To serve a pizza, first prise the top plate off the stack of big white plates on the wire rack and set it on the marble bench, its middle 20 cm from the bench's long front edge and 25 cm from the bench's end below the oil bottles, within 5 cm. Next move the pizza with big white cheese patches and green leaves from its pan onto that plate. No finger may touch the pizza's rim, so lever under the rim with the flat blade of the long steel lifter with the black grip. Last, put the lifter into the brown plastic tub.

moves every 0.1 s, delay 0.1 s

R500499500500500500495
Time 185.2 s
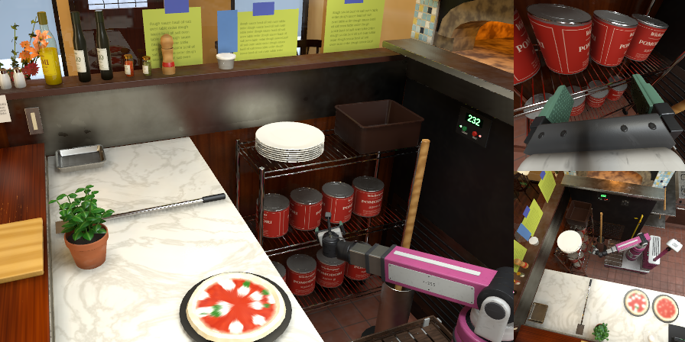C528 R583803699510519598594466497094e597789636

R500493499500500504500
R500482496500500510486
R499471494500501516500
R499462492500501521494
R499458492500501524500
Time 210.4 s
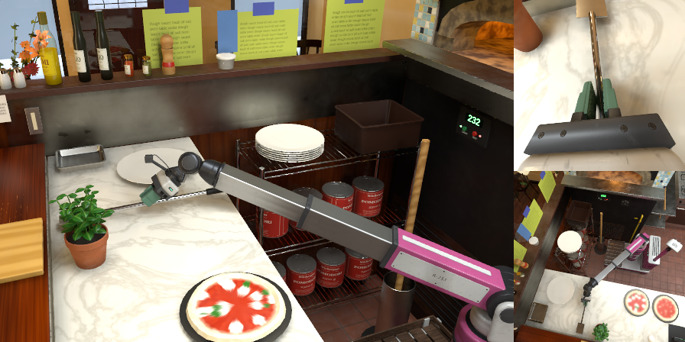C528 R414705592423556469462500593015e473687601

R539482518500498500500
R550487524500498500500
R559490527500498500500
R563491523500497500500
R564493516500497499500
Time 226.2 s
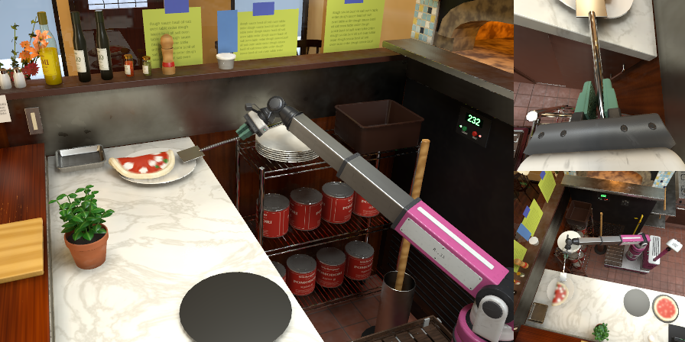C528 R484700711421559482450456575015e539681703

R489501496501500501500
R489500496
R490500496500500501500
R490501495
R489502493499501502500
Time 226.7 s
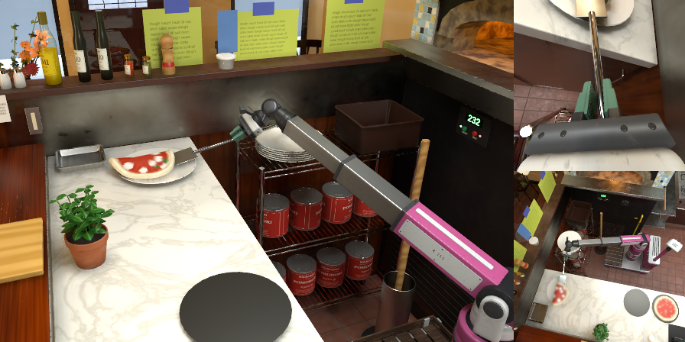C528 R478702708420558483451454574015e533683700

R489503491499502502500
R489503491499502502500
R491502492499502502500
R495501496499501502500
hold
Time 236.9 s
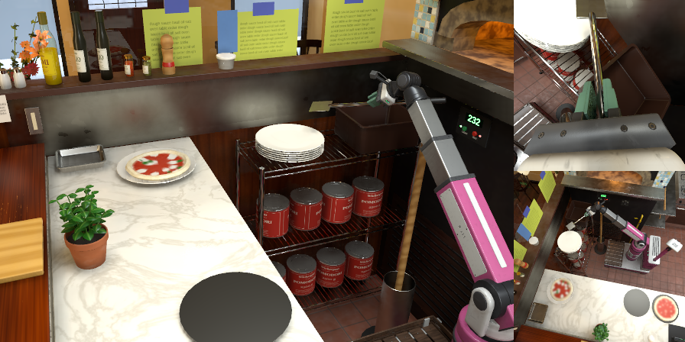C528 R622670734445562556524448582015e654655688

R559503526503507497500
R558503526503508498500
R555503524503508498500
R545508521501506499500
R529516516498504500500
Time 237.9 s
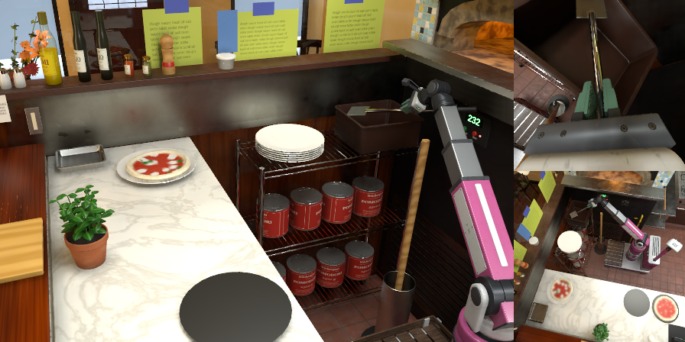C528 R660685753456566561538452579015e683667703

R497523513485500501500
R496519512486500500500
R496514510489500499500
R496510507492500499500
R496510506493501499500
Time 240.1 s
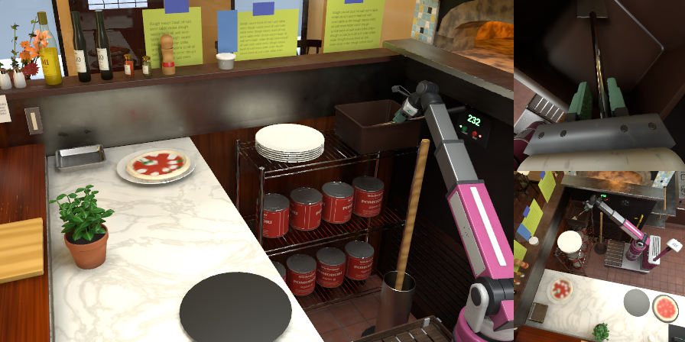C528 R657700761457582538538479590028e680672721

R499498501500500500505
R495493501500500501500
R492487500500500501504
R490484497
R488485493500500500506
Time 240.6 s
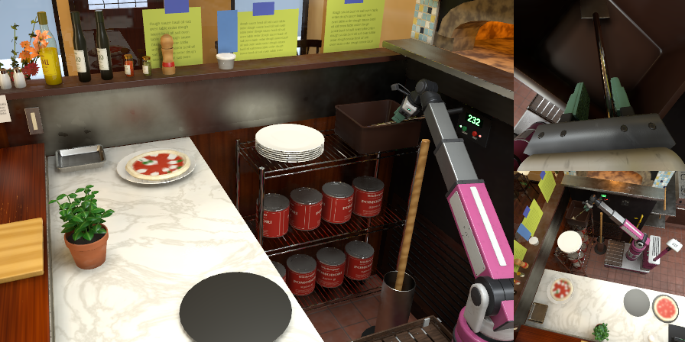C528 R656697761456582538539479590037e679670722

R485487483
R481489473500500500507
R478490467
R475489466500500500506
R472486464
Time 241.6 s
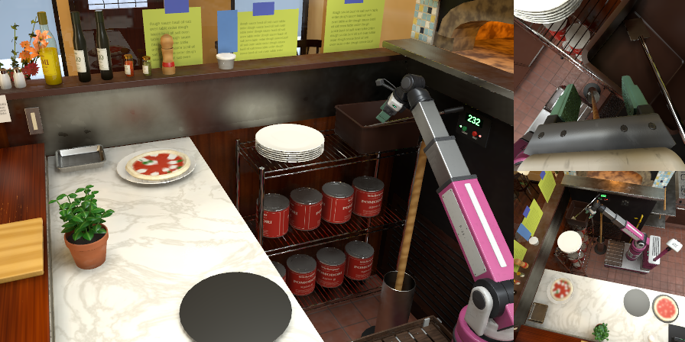C528 R630683731457582538539478590067e657658693

R478489477
R485492485
R493496493
hold
hold
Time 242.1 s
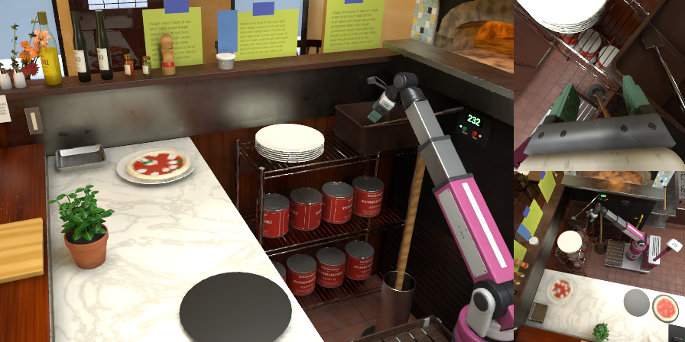C528 R620678719456581538538479590070e648654683

R500499501
hold
hold
R499499501
hold
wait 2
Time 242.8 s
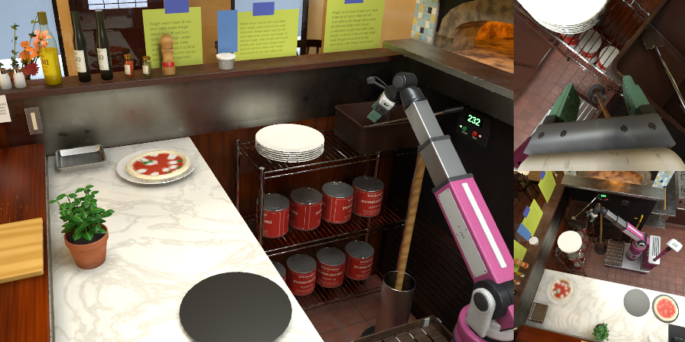C528 R620678719456581538538479590070e648654683

hold
hold
hold
hold
hold
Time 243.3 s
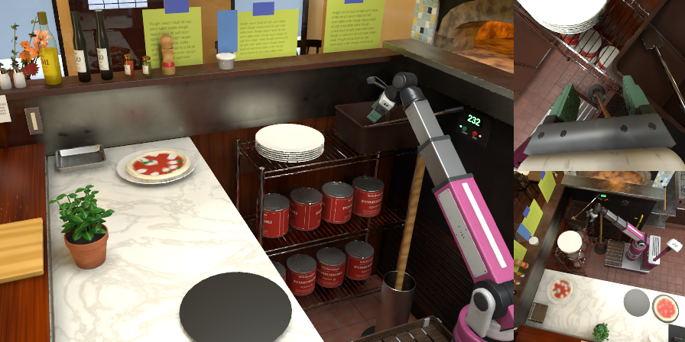C528 R620678719456581538538479590070e648654683

hold
hold
hold
hold
hold
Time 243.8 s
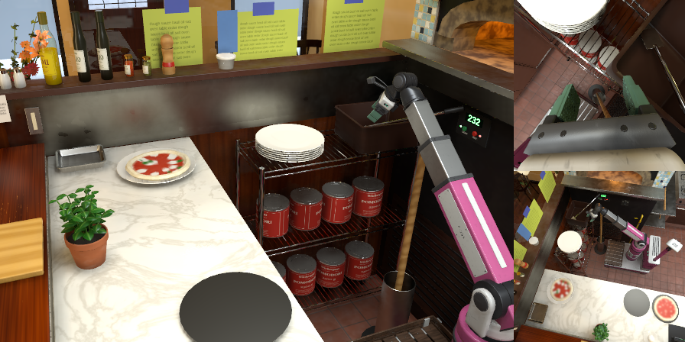C528 R620678719456581538538479590070e648654683

done
